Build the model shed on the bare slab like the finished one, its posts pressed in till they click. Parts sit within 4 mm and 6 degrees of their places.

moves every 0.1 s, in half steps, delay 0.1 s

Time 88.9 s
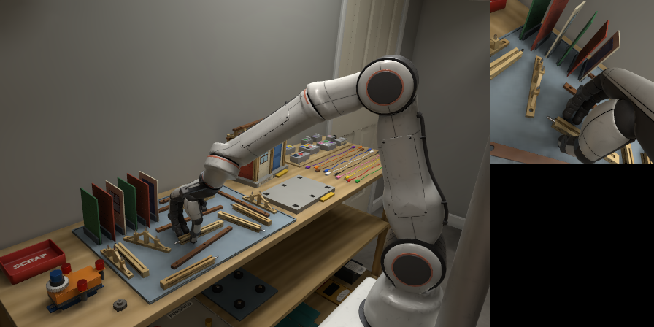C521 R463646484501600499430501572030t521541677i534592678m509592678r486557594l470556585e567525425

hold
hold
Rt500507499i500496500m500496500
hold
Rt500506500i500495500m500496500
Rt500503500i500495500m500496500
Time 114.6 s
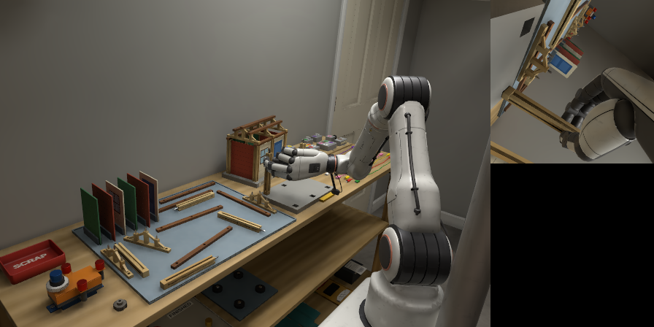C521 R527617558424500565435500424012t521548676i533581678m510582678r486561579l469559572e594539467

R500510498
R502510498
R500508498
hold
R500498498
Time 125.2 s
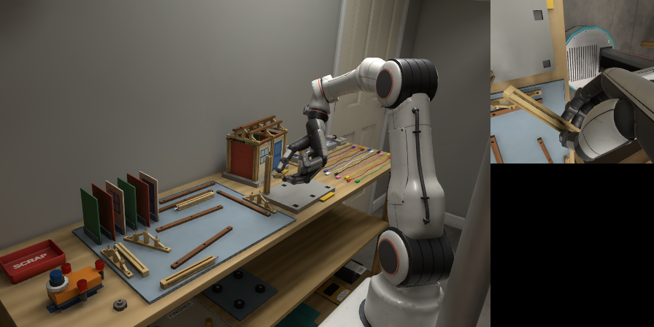C521 R537611527414546477551574456012t522549676i534583678m510583678r485561579l469560572e587530452

R523496543462548530500
R521496543460548531500
R517498544460548531500
R513498544462548530500
R512498547462550530500
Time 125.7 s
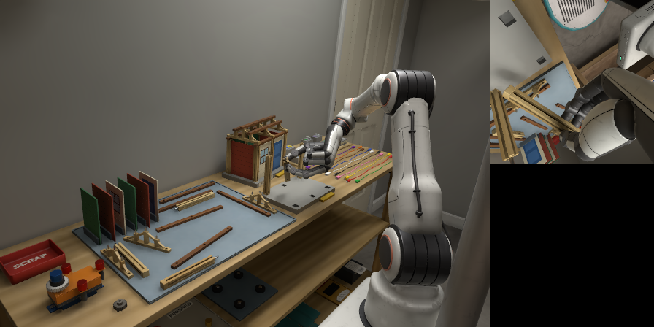C521 R541608541402518506506561421012t522549676i534583678m510583678r485561579l469560572e595537464

R510498547462548528500
R506498552460550529500
R503498556460550531500
R502500561462548528500
R500502563466544526500
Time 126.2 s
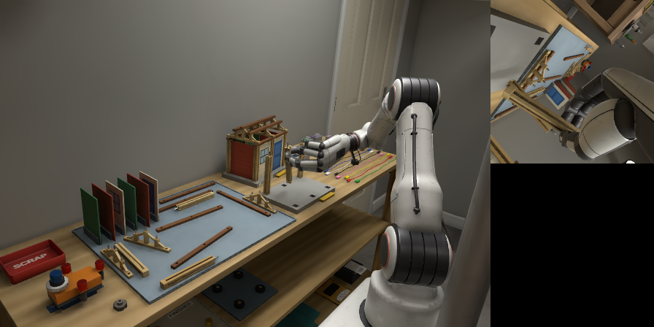C521 R545607558412501547455523414012t522549676i534583678m510583678r485561579l469560572e601541469

R498504565473536521500
R499510569482526513500
R499516559491516508500
R498524537
R496522515
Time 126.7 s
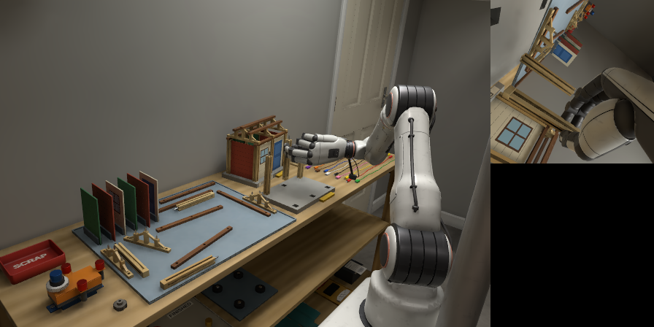C521 R546609577425499566434499425012t522549676i534583678m510583678r485561579l469560572e602547476

R496512503
R497504496
hold
hold
hold
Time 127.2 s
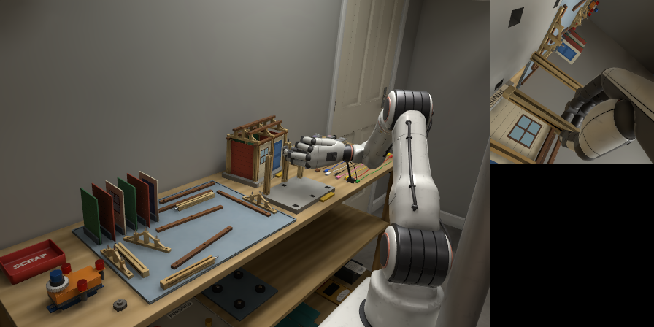C521 R546612579426499567433500426012t522549676i534583678m510583678r485561579l469560572e602548476

hold
hold
R497498496
R497498494t504524492m498486494
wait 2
R500498498
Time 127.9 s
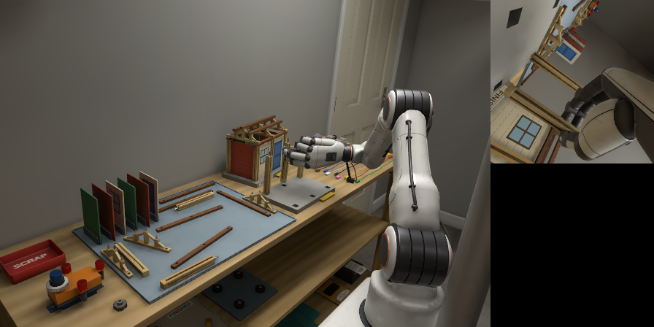C521 R546612578426499567433500426012t523549676i534583678m509581677r485561579l469560572e601548476

hold
R500504498502498498500
R502508498503496495500
R502508498503496495500
R500506500503498495500
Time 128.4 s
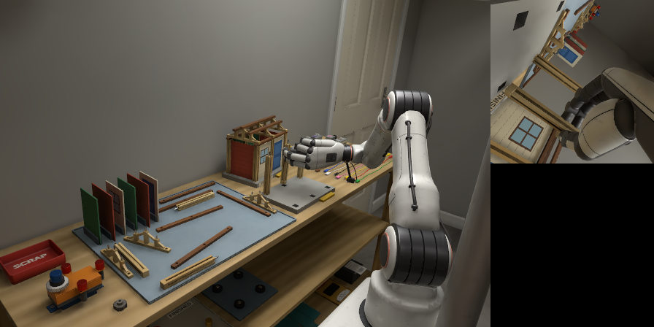C521 R546614578424500565435503424012t523549676i534583678m509581677r485561579l469560572e602549477

R500506498503498495500
R500504498
hold
Rt502525491i497487495m499488494
hold
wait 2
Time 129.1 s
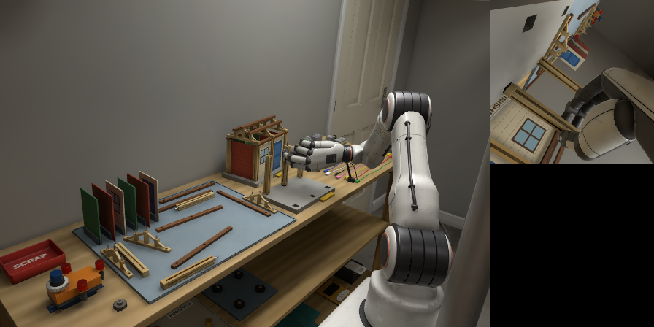C521 R546615579424501565436505424012t522549676i533583678m508582677r485561579l469560572e602549478

hold
R501500496
R501506496
R500510498
R500510498
R500508498
R499510496
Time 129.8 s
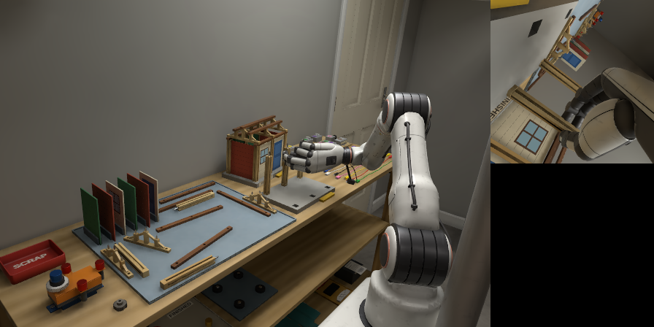C521 R546617579424501565436505424012t522549676i533583678m508581677r485561579l469560572e602550479

R500508498
hold
R499498496
R499498496
hold
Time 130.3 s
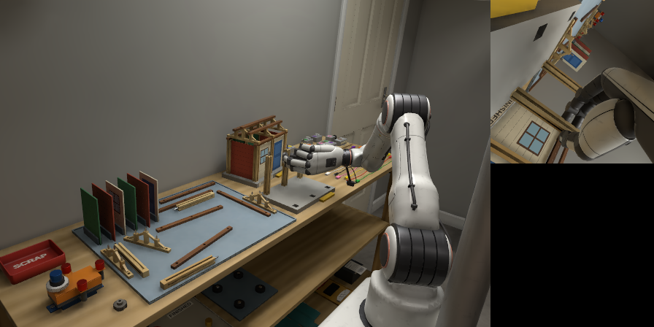C521 R546619578424501565436505424012t522549676i533583678m508582677r485561579l469560572e602551479

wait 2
Rt501525491
Rt501518494i498491497m500492496
R500498498t500505499i500497499m500497499
Rt500499500i500501500m500501500
Rt500499500i500501500m500501500
Rt500499500i500502500m500502500
Rt500498500i500502500m500502500
Rt500494500i500507500m500508500r500499502l500499502
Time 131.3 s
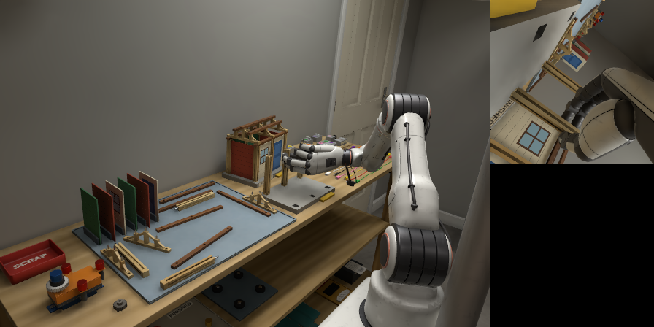C521 R546619579424501565436505424018t522546677i533586678m508584678r485561579l469560572e602551479

Rr501496505l501497504
Rt500497500r500497509l501497508
Rr500500506l501499504
Rm500501500r500500504l500500502
R501496496r500500503l500500502
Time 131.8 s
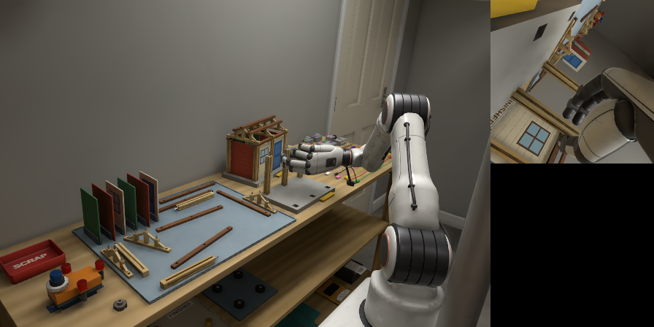C521 R546619579424501565436505424030t521541677i533592678m508592678r486558588l469557579e602551479

R505494493
R512488488r500500503l501500502
R517484479r500500503l501500502
R514478461504498499500l501500502
R507474444508494501500r500499502
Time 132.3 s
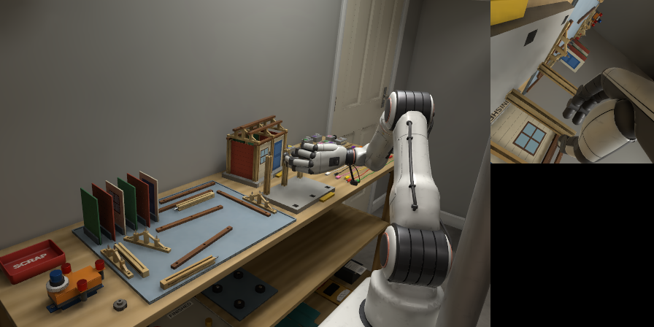C521 R549616574423500564436506424030t521541677i533592678m508592678r486558593l469557583e603547475

R491478435518484501500l500499502
R478488429531474501500
R468494428541468502500
R464494429549462502500l501500500
R463496431551458502500l501500500
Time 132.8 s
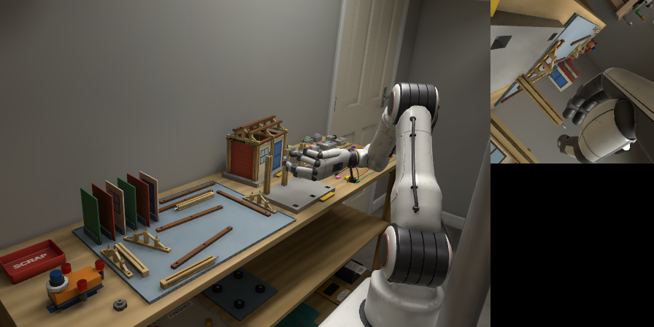C521 R542611554411483543454531417030t521541677i533592678m508592678r486557594l469556584e601543471

R461498435553456502500
R460498442555456501500
R463496445555456501500
R463496447555456501500
R463496449555456501500
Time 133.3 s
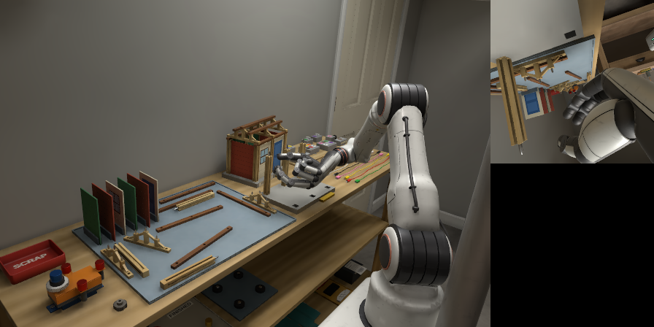C521 R532611536404474494485571431030t521541677i533592678m508592678r486557594l470556584e594543472

R464496451553458502500
R464494451553458502500
R462494451553458502500
R462492451555458501500
R464494453553460500500
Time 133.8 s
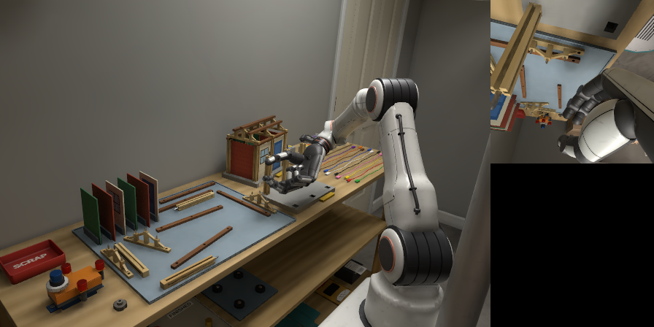C521 R521611520419491443505598479030t521541677i533592678m508592678r486557594l470556584e586539467

R464492451553460500500
R462492451553462502500
R461492450553462502500
R463492447553462502500
R463492445555460501500
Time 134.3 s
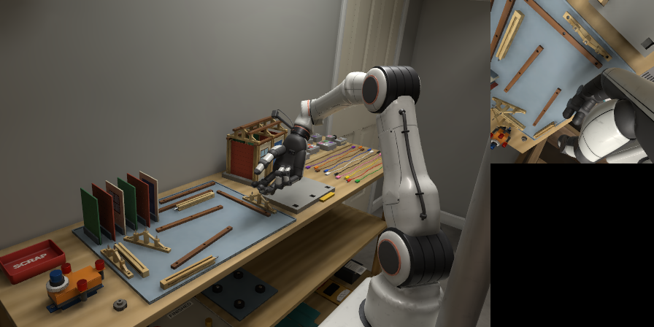C521 R512611507443523421503597526030t521541677i533592678m508592678r486557594l470556584e580530452

R463494445555460499500
R460494442555460501500
R460496440553462502500
R462498439553462502500
R461500435555460501500
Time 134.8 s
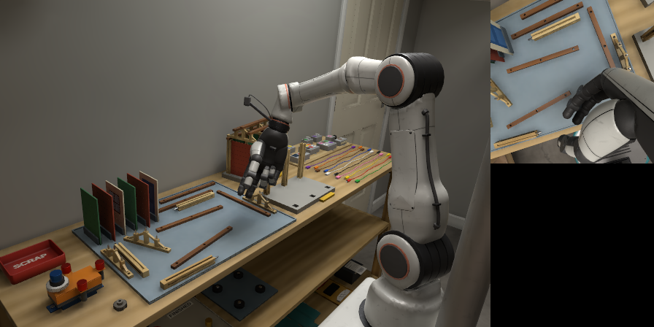C521 R502613490476567429481568571030t521541677i533592678m508592678r486557594l470556584e581523429

R461502433553462502500
R458506428553462504500
R460510426553462504500
R457516422553460504500
R457520420553460504500
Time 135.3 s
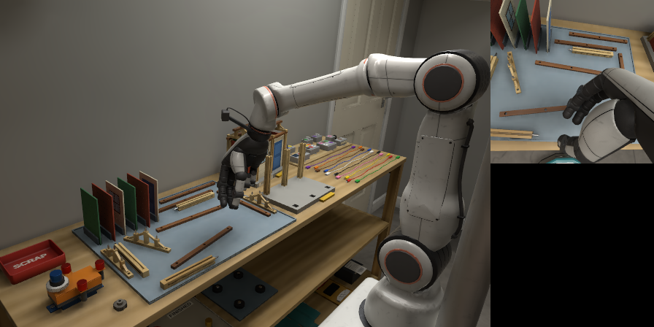C521 R492617475495592462454532583030t521541677i533592678m508592678r486557594l470556584e593521412

R457528420549464502500
R461536423543468503500
R464546431535472502500
R468552440525480502500
R475560457511490502500
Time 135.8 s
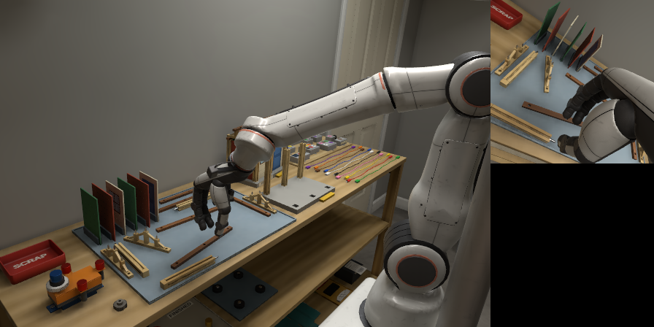C521 R481628458501600499431501572030t521541677i533592678m508592678r486557594l470556584e598521411

R483562472
R494552487
R499534496
R502518500
R502508502
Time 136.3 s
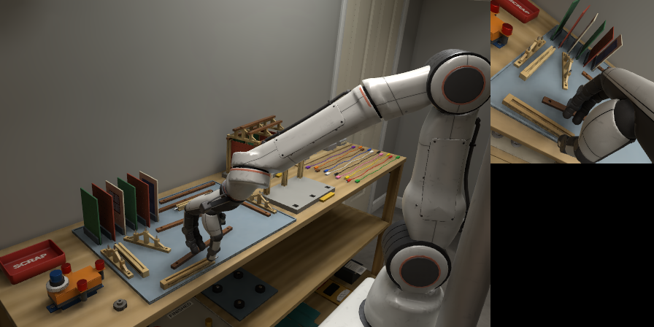C521 R478639453501600500430501571030t521541677i533592678m508592678r486557594l470556584e591521413

hold
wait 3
R502498502
R505498503
R505500505
R503500504
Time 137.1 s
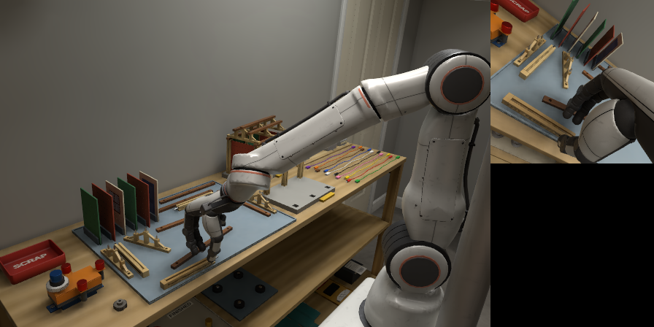C521 R478640454500600500430500571030t521541677i533592678m508592678r486557594l470556584e591521413

hold
hold
R500506500
R500514500
R500522500
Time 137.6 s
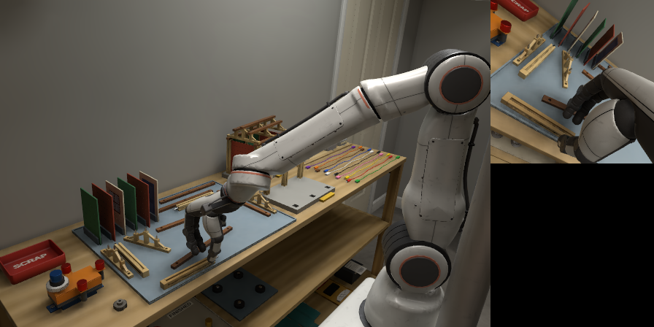C521 R478642454501600500430501571030t521541677i533592678m508592678r486557594l470556584e589521413

R502526500
R502524500
R502514500
R502504502
hold
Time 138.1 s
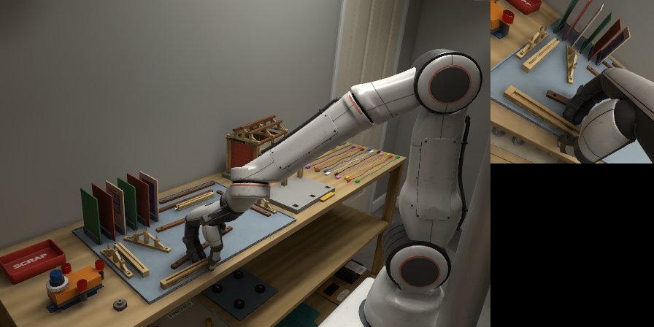C521 R478646454501600500430501571030t521541677i533592678m508592678r486557594l470556584e586521414

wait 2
Rt500505500i500495500m500495500
hold
Ri500495500m501495500
Rt500504500i500495500m501495500
Rt500504500i500495500m500495500
